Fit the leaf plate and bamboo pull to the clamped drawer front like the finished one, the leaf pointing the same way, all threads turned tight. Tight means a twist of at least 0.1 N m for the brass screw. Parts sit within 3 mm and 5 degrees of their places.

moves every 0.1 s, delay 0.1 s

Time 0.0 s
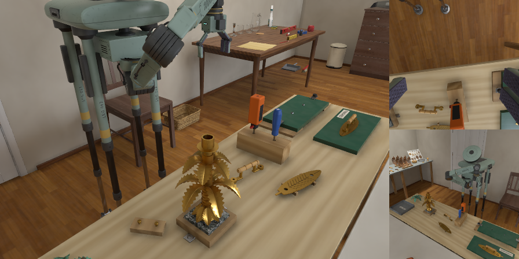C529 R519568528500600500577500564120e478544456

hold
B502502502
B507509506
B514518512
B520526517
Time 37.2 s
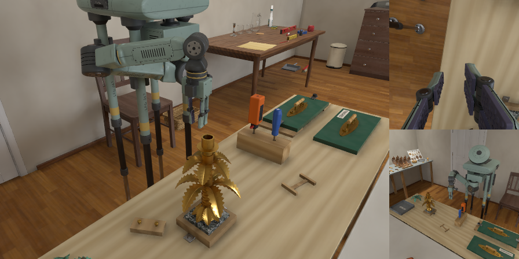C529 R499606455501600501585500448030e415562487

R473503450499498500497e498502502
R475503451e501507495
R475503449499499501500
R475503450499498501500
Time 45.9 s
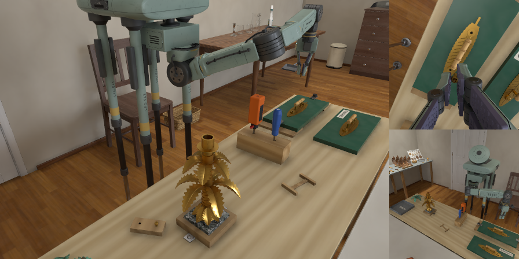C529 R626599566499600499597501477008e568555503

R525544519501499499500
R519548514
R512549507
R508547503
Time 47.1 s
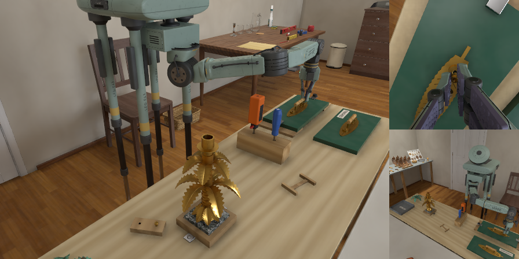C529 R637632575500600500598500478008e575571509

hold
R500502500
R500504500
R500506500
R500506500
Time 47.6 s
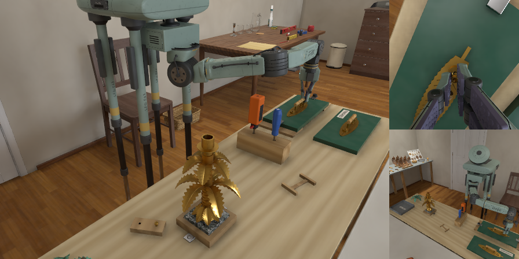C529 R637634575500600500598500478008e575572509

R500505500
R500505499
R500505499
R500504500
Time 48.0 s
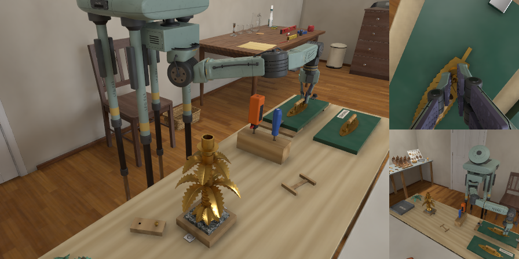C529 R637636574500600500598500478008e575573509

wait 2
R500500500
hold
R500500500500500500508
hold
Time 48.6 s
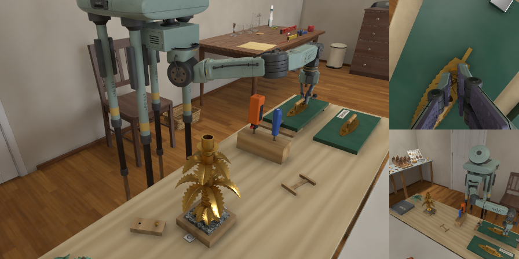C529 R637636575500600500598500478008e575573509

hold
hold
hold
hold
R500491500
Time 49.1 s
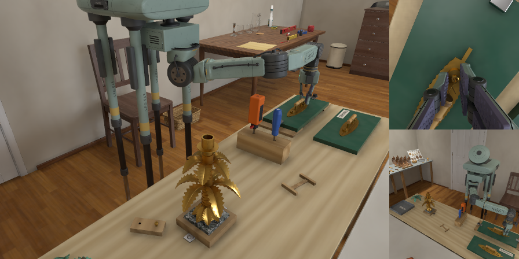C529 R637636575500600500598500478016e575573509

R500480500
R499466499
R498456498500501500500
R494451494499504500500
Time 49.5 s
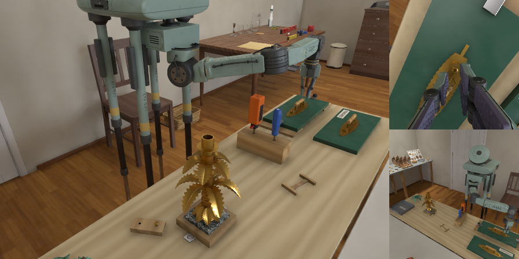C529 R637623574500600500597500478016e574566509

R490451488499507500500
R485453482499510501500
R480456476499513501500
R475463470499517501500
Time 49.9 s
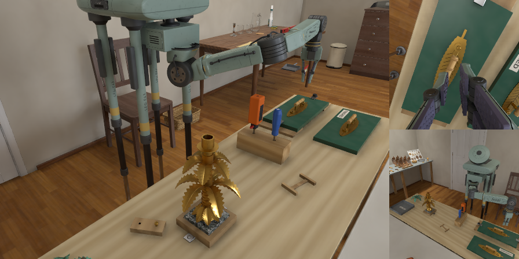C529 R630602567500600499593499464016e568555503

R472470466499519501500
R469476463499521501500
R467482462499522502500
R466486460499523502500
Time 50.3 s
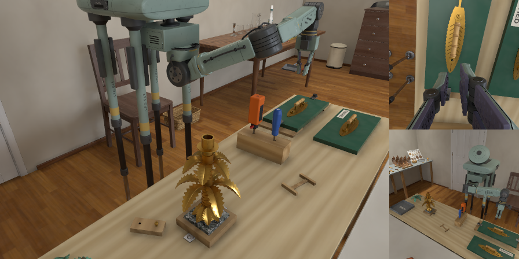C529 R617591551499600498578499437016e557547488

R466489459499524502500
R465493459499524503500e470502464
R464495458499524503503e469507464
R465497457499524502500e463502467
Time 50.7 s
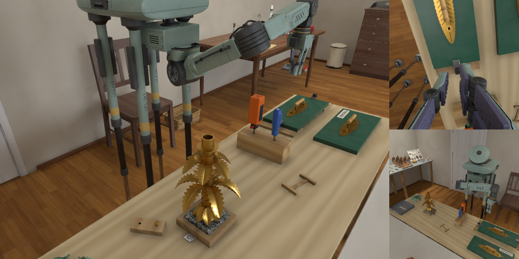C529 R601587534496600497551500414016e542545473

R465497458499524502500
R464497458499524503500
R464497458500525503500
R465497458500525503500
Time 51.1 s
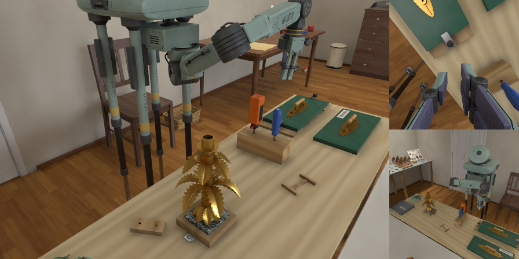C529 R586586516493600499517500401019e522543461

R465496459500524502500
R465497458500524502500
R465497458500524503500
R465497458500524503500
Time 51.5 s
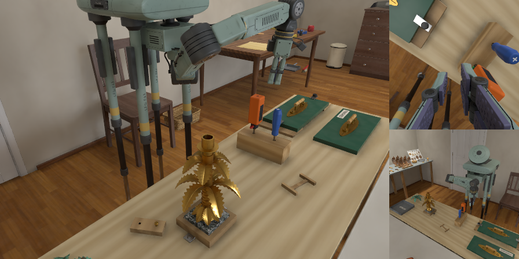C529 R569584496490599502476500403019e499543455

R464496458501524502500
R465497459501524502500
R466497459500524502500
R465497458500524502500
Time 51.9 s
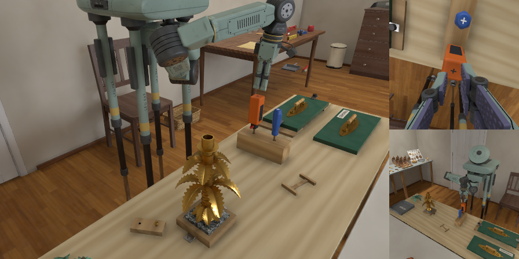C529 R555582480490599507447500415019e477544454

R464496459501524502500
R465496459501523502500
R466497459501523502503
R466497459501524502500
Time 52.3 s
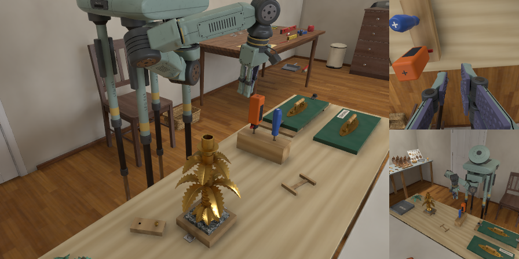C529 R539581462491599513421500439020e459546458

R466496459501524501500
R466496460501523501500
R466497460501523501500
R466497459501523501500e481507507
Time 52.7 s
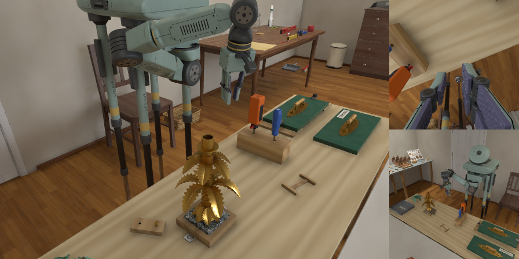C529 R522579442496598518403501476022e447547464

R465496458501524501500e485511503
R466497459501523501500
R466497458501524501500
R466496459501524500500
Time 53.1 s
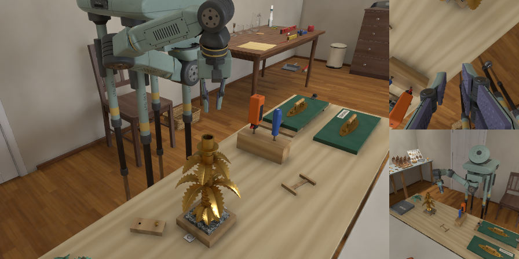C529 R509578427502598521400500507022e441550466

R466496459500524500500
R466498459500523500500
R467501458501523500500
R467507458501523500500
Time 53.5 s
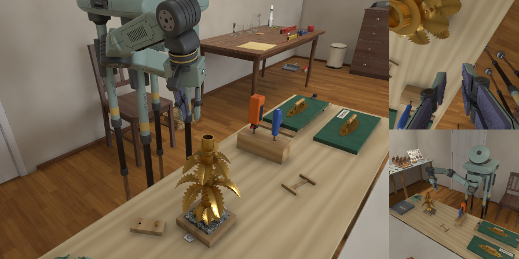C529 R494577409510597521409500541022e441550466

R468513459501523500500
R471522464500521500500
R474530466500519500500
R477539470500516500500
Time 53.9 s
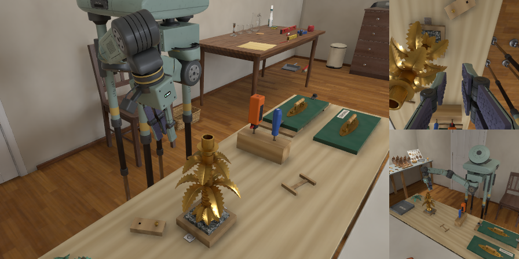C529 R478588391518597519429499570022e442555463

R482544476499513500503
R487548482499510500500
R490551486500508500500
R493553489500506500500
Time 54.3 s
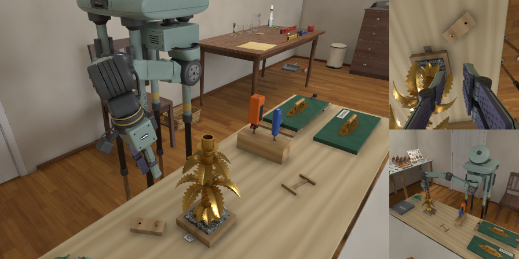C529 R473606385520597516439499579025e440565461

R495552493499504500500
R497550496
R499545497499501500500
R500535499
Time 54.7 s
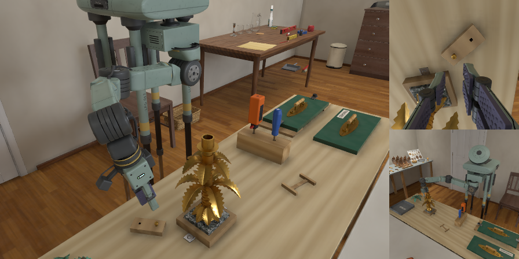C529 R471628382521597515442500582025e437576461

R500523500
R500510500
hold
hold
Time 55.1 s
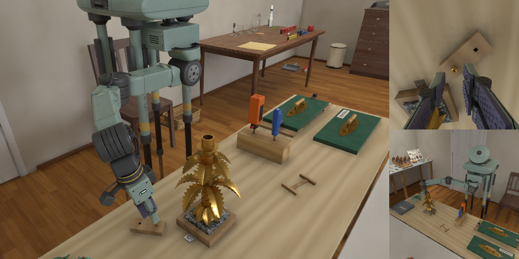C529 R471634382521597515443500582025e436579461

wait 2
R502509501500500500497
R503517502
R503520503
R504517503
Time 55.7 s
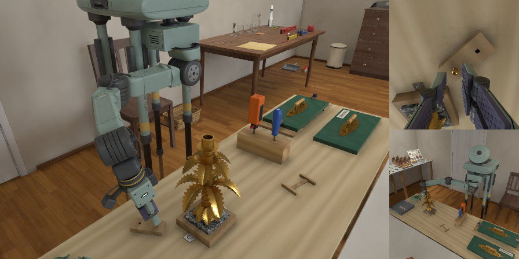C529 R472639383521597515443500582022e435581461

R503510502
hold
hold
R500502500
R500502500501501500485
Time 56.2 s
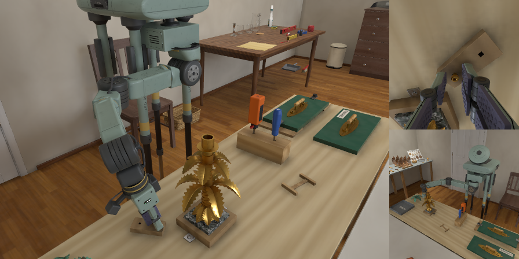C529 R473642384521597515443500582022e435582461

hold
hold
R500502500
hold
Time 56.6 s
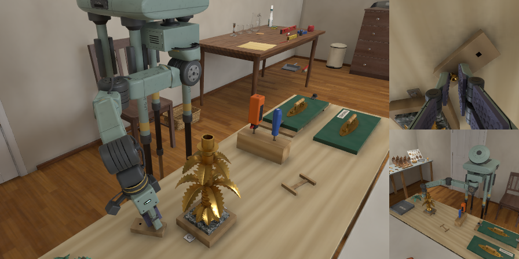C529 R473642384521597515443499582009e435582461

hold
R500502500500500500497
hold
hold
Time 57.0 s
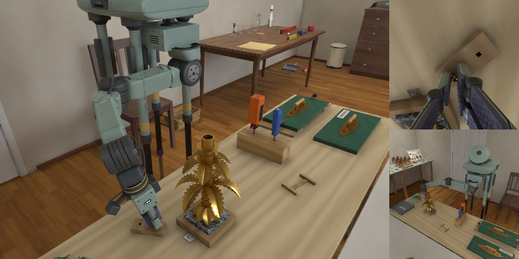C529 R473642384521597515443500582008e435582461

hold
hold
R500492500
R500481501
R500466505500499499500
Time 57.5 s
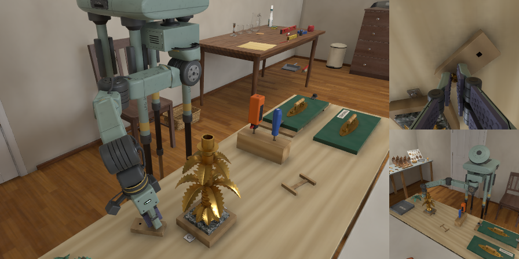C529 R473640384521597515443499582008e435581461

R501458513500498499500
R502462526500497500500
R503471538500497500500e475488523
R503479547501496500500
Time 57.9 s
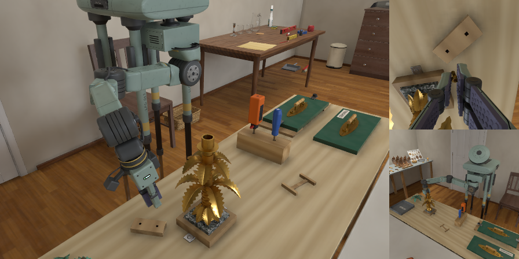C529 R474623394520597515440500580008e428573468

R504486552501495500500
R505489554501495499500
R505489554501495499500
R505489554501495500500
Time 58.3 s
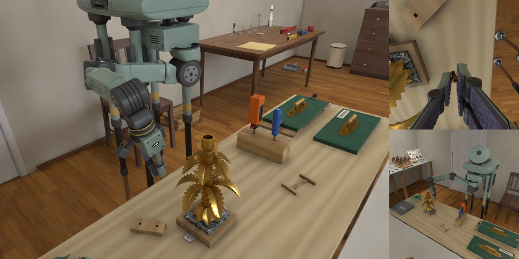C529 R476618414520597516436500576008e416570483

R506489555501495500500
R508490555501495499500
R512490553501494499500
R517491551502494500500e491507515
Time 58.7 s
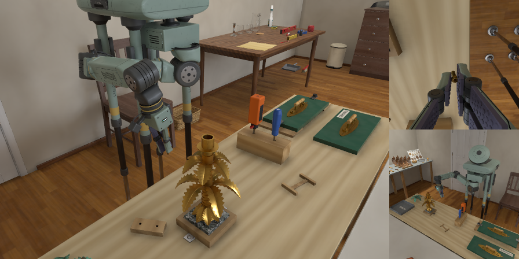C529 R479613438518597517430501571008e409567496

R521491551502494500500e493523505
R525492548501495499500e497527497
R527493546501495499500e500507498
R532493546501494500500e504487496
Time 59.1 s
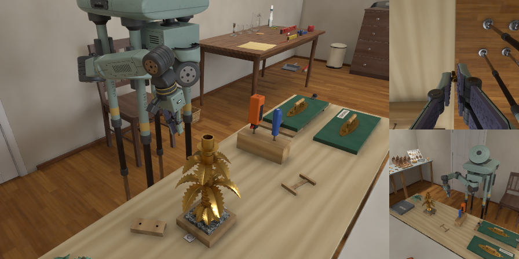C529 R489610459517597519424501566008e407574497

R534494543501494500500
R537494540501494499500
R539495540501494499500
R541496538501495499500
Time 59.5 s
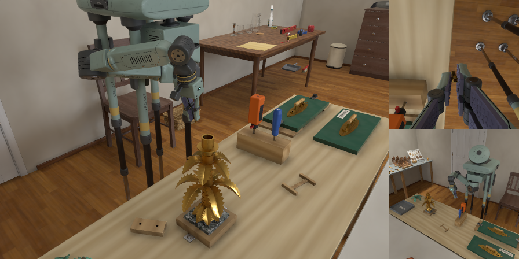C529 R504607477514597520419500558008e412565491

R542496536501495499500e529486463
R544496534501495499500e536486458
R546496532501495499500
R547496531501495499500
